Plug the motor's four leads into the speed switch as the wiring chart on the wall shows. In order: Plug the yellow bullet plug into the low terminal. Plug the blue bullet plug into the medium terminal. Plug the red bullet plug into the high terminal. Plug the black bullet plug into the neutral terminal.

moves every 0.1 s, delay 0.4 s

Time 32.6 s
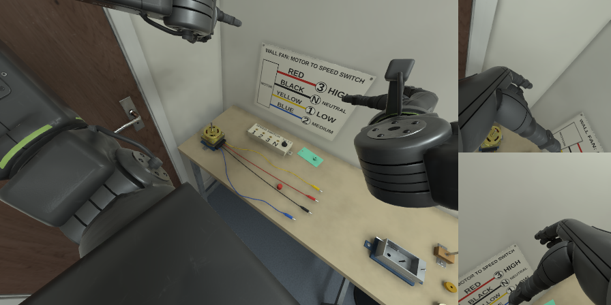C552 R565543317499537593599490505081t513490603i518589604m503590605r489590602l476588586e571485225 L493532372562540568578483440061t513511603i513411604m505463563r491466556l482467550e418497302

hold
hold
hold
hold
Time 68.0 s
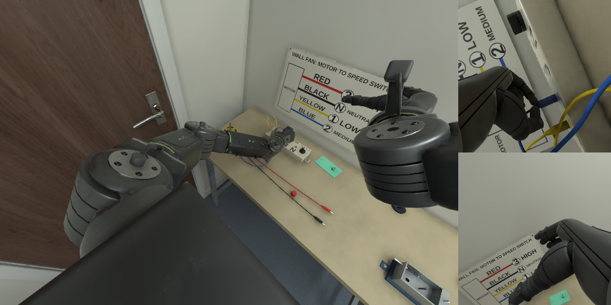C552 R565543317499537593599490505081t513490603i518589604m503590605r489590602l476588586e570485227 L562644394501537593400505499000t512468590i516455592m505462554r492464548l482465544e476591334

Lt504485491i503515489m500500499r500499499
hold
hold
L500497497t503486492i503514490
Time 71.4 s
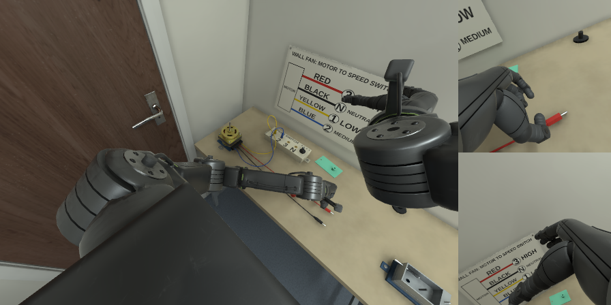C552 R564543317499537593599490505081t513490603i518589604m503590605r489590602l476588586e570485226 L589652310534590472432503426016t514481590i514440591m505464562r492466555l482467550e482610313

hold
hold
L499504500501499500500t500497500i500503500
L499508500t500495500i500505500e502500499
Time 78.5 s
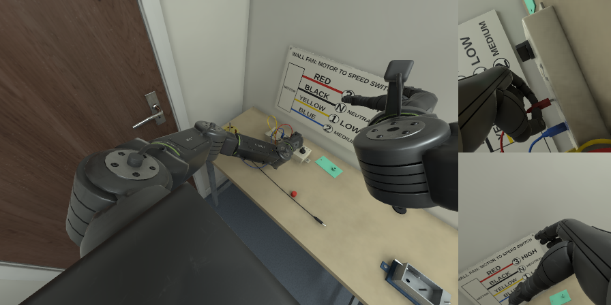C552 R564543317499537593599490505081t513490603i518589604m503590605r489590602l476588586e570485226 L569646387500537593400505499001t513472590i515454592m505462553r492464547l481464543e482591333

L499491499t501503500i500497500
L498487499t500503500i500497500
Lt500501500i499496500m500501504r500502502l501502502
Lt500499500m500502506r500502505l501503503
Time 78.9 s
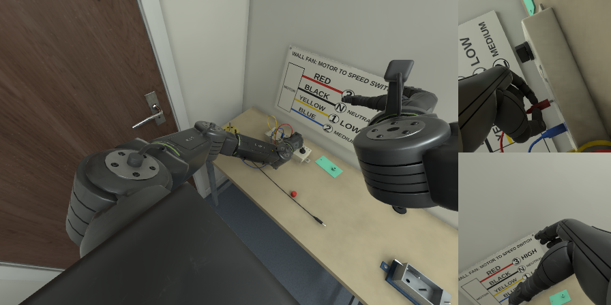C552 R564543317499537593599490505081t513490603i518589604m503590605r489590602l476588586e570485225 L569646386501537593400505499004t513473590i516452592m505462553r492464547l481464543e482591332

Lm500501507r500501504l500501503
Li500500499m500500505r500500503l500501502
Lm500500504r500500502l500499503
Lt500499500i500502499r500501504l501501504
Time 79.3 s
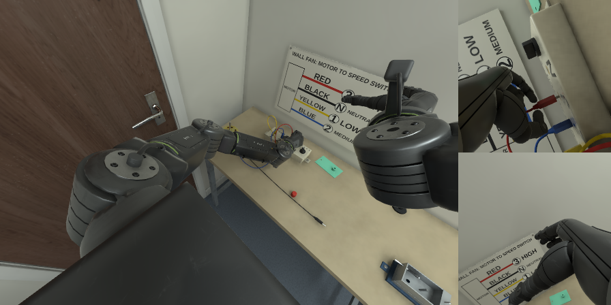C552 R564543317499537593599490505081t513490603i518589604m503590605r489590602l476588586e570485225 L568643386501537593400505499007t514475590i515448592m505463556r492466549l482466544e480590334

Lt501496500i501505500
hold
L500500499t500496500i500505500
Lt500497500i500505500
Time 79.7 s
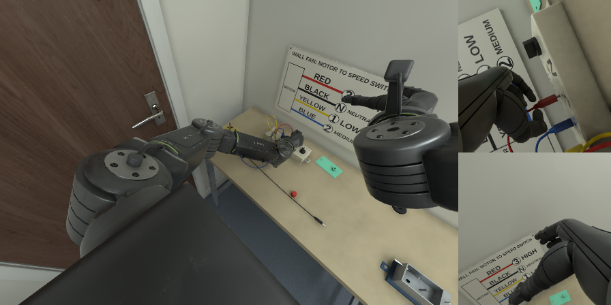C552 R564543317499537593599490505081t513490603i518589604m503590605r489590602l476588586e570485225 L568643386501537593400505499006t514474590i515448591m505464562r492466553l482467548e480590334

Lt499500500i500503500
Lt501498498i501504498
Lt501494496i501507495m500500498r500500498l500500498
Lt502489493i503511492m500500497
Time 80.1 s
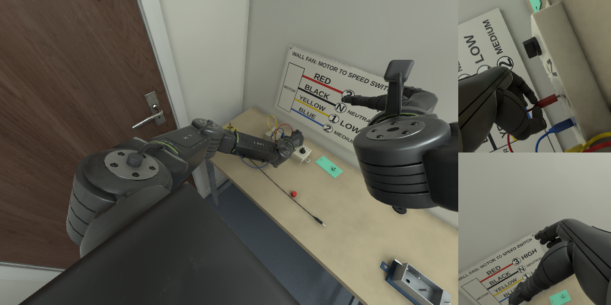C552 R564543317499537593599490505081t513490603i518589604m503590605r489590602l476588586e570485225 L568643386501537593400505499000t514470591i515453592m505464562r492467555l482467550e480590334

Lt502486492i503513491r500500497l501500498
Lm500500497l501500498
Lt503486492i503513492m500500497r500500498
Lr500500498l500500498
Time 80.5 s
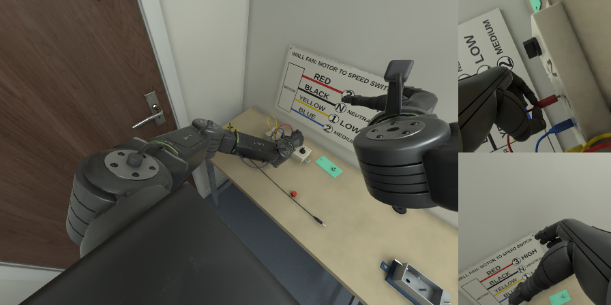C552 R564543317499537593599490505081t513490603i518589604m503590605r489590602l476588586e570485226 L569643386501537593400505499000t514470590i516455591m506464560r492467554l482467549e481590334

Lm500500497r500500498l500500498
L499501499
L499503499m500500497r500500498l500499498
L499506499
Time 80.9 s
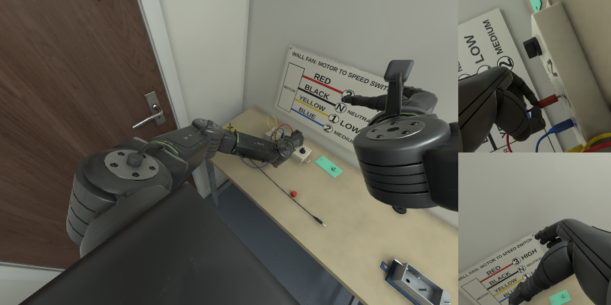C552 R564543317499537593599490505081t513490603i518589604m503590605r489590602l476588586e570485226 L569643386501537593400505499000t514470590i516455591m506464557r492467551l483467547e481590334

L499509499
L498511500i503513491m500499499r500499499l500499499
L498512500
L498511501
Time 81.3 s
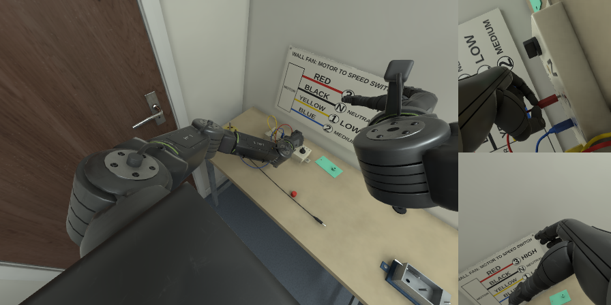C552 R564543317499537593599490505081t513490603i518589604m503590605r489590602l476588586e570485226 L569643387501537593400505499000t514469590i516455591m506464554r492467549l482467544e481590334

L498509500
L498507500m500499500r499499499l500499499
L499504499
L499500499
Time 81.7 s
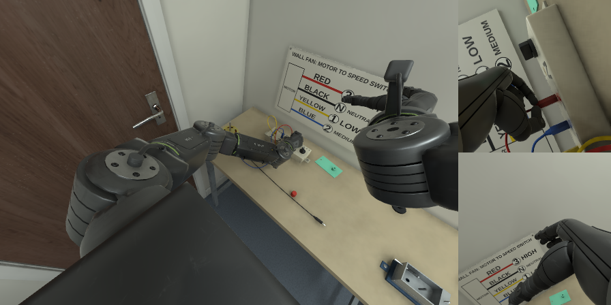C552 R565543317499537593599490505081t513490603i518589604m503590605r489590602l476588586e570485226 L569645387501536593400505499000t514469590i516455592m506463553r492466548l482466543e482591333

L500497499
Lr500499499
hold
hold
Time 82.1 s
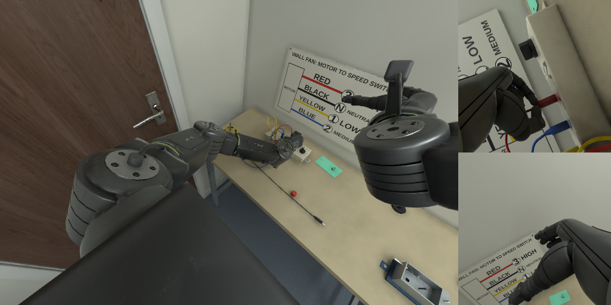C552 R565543317499537593599490505081t513490603i518589604m503590605r489590602l476588586e570485227 L569645387501537593400505499000t514469590i516455592m506462553r491465547l482465543e482591333

Lt501489494i502511493r500499500
Lt500494497i501507496
hold
L500497498
Lt501493497
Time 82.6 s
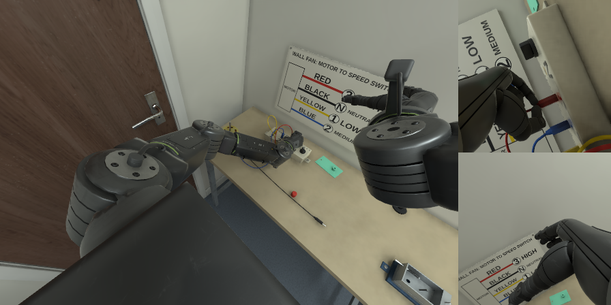C552 R564543317499537593599490505081t513490603i518589604m503590605r489590602l476588586e570485225 L568644386501537593400505499000t515469590i516455592m506462553r491464547l482465543e481590333

hold
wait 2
L499498498t500494497i501506497
L499498497t499500499i500499499m500502503r500500501l500500502
Lt499507501i499490500m500503505r500502506l501503504
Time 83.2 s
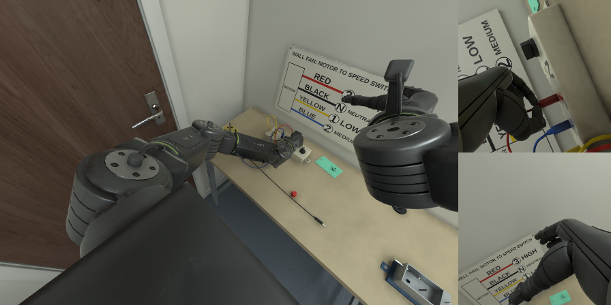C552 R564543317499537593599490505081t513490603i518589604m503590605r489590602l476588586e570485225 L568644386501537593400505499000t515469590i516455592m506462553r491464547l482465543e481590333

L500497495t499511502i498486500m500501508r500502505l500501505
L500495492498500499500t499511502l500501503
L500491488495499497500m500499505r500500502l500500502
L500485483490497496500t500502499e493490508
L500479477485495494500r500500502l500500501
L500473471479493492500l500500501
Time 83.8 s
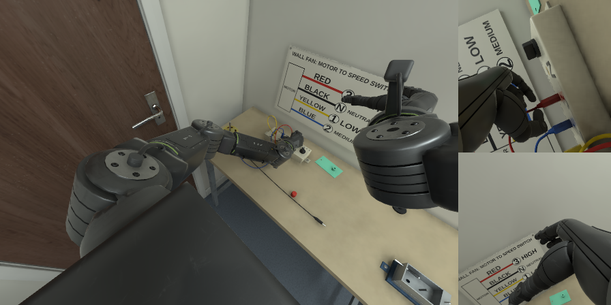C552 R564543317499537593599490505081t513490603i518589604m503590605r489590602l476588586e570485225 L568643385501537593400505499012t514478592i514443592m506464560r492466552l482466547e480590333

L500472465474492490500r500500502l500500501
L502479456472491489500
L504489449471491489500l501500501
L507500442470491489500r500501501
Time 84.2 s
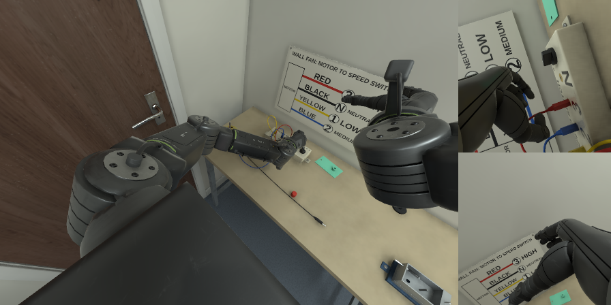C552 R564543317499537593599490505081t513490603i518589604m503590605r489590602l476588586e570485225 L568638379499550586401511493015t514480591i514441592m506464562r492466554l482467548e477587336

L508506439469491489500
L508509437469490488500e505514490
L508510437470490488500
L507510438470490488500
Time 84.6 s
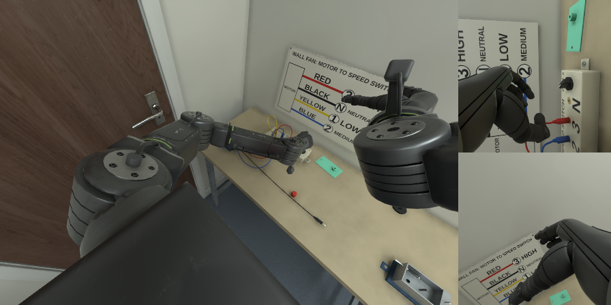C552 R564543317499537593599490505081t513490603i518589604m503590605r489590602l476588586e570485225 L569634363500575566404518479015t514480591i514441592m506464562r492466555l482467549e474586337

L507512437470491489500
L507512438470491489500
L507512437470491489500
L506512438470490489500e500524480
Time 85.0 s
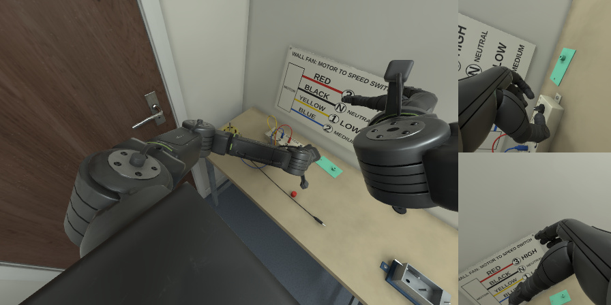C552 R564543317499537593599490505081t513490603i518589604m503590605r489590602l476588586e570485226 L572638342505592538410521462015t514480591i514441592m506464562r492467556l482467550e475592333

L506513438470490488500e499524478
L506515440470490488500
L506519443471491488500
L504526456474492490500
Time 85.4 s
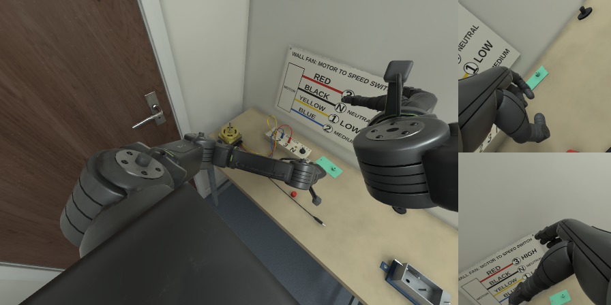C552 R564543317499537593599490505081t513490603i518589604m503590605r489590602l476588586e570485226 L575642322515599506417516446015t514480591i514441592m506464562r492467556l482467550e476600327

L502532472478493491500
L500531485484495494500
L499525494489497496500
L499516498
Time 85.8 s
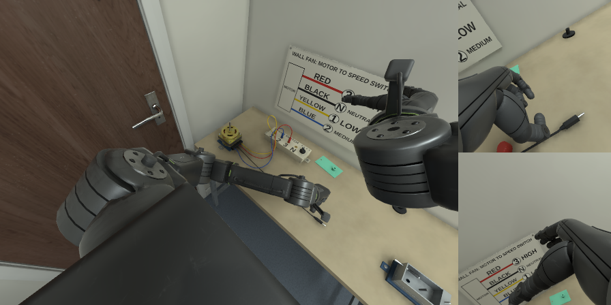C552 R564543317499537593599490505081t513490603i518589604m503590605r489590602l476588586e570485226 L577648303528593477425506434015t514480591i514441592m506464562r492467556l482467550e474608319

hold
hold
hold
hold
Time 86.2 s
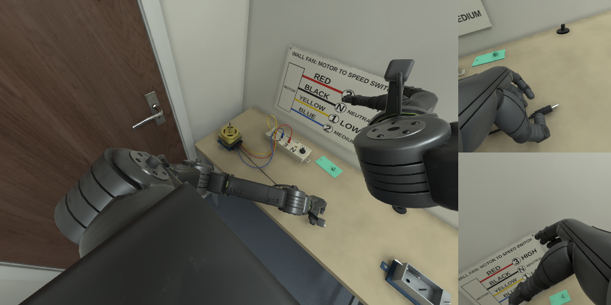C552 R564543317499537593599490505081t513490603i518589604m503590605r489590602l476588586e570485226 L578656299534587465428500430015t514480591i514441592m506464562r492467556l482467550e472611314

hold
hold
L500500499
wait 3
L500504500500499499500t501495500i501505500
L501508500500498499500
L501511500i501505500
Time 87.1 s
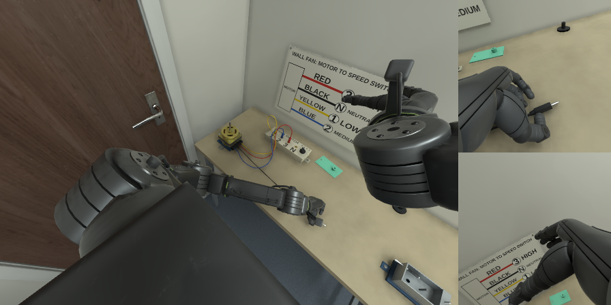C552 R564543317499537593599490505081t513490603i518589604m503590605r489590602l476588586e570485226 L578658299535587464428500430015t514480591i514441592m506464562r492467556l482467550e472612314

L501510500t500498500i500505500
L500507499t500499500i501505500
Lt500499500i501505500
Lt500497500i501505500
Li500505500
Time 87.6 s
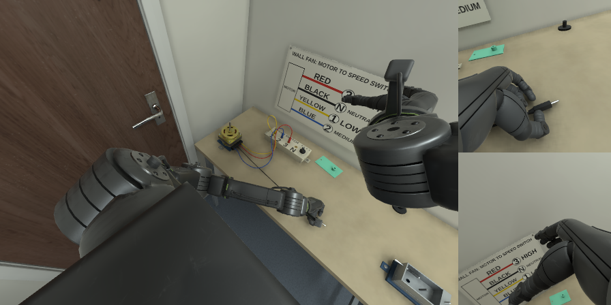C552 R564543317499537593599490505081t513490603i518589604m503590605r489590602l476588586e570485226 L578660299536586464429500429008t515476591i515446592m506464562r492467556l482467550e472613312

Lt500497500i500501500
Lt500494496i501507495m500500499r500500499
Lt501486491i503514489m500500497r500500497l500500498
Lt502483489i504517487
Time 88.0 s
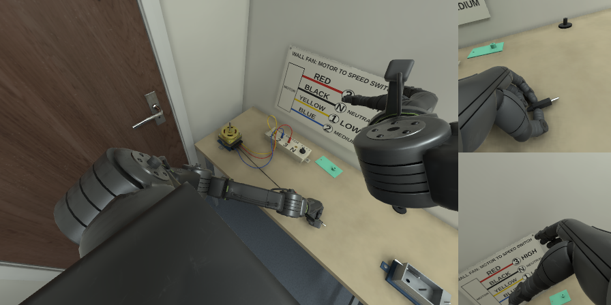C552 R564543317499537593599490505081t513490603i518589604m503590605r489590602l476588586e570485226 L578661299536586465429500429004t515474591i516452592m506464562r492467556l482467550e472613312

L499496499t501488494i502512493m500500497
L499491499t500492497i501508497m500500497r500500498l501500498
L500479499502501501500i501508496r500500498e502494510
L500466499505502502500t501492496m500500497r500500498l500500498e505490514
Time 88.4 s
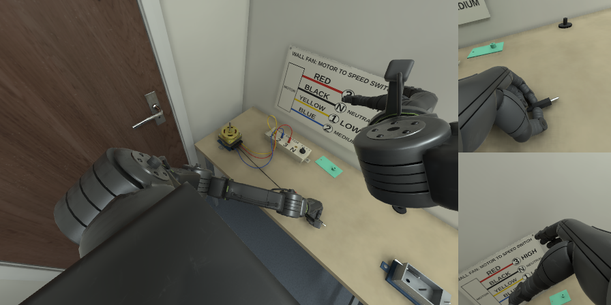C552 R564543317499537593599490505081t513490603i518589604m503590605r489590602l476588586e570485226 L578662299536586465429500429001t515472589i516454590m506463560r492467554l482467548e472613311

L501450501511503504500r500500498l500500498e510485519
L501440505516505506500t501490495i502510494m500500497r500500498
L502446515521507509500t502488493i503512492r500500498l500500498
L502459526526509511500t502486492i503513491m500500498r500499498
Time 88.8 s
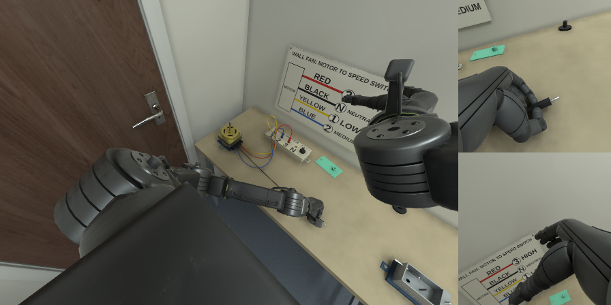C552 R564543317499537593599490505081t513490603i518589604m503590605r489590602l476588586e570485226 L578656299535587466429501430001t514472590i516454591m506463557r492467551l483467546e472611314

L503472535529509512500t502484490i503515489m500499498l500499499
L503479540530510512500t502485491l500499499
L503483542530510512500t501489494i502510493r500499498l500499499
L503484542530510513500t501493496i502508495m500499499
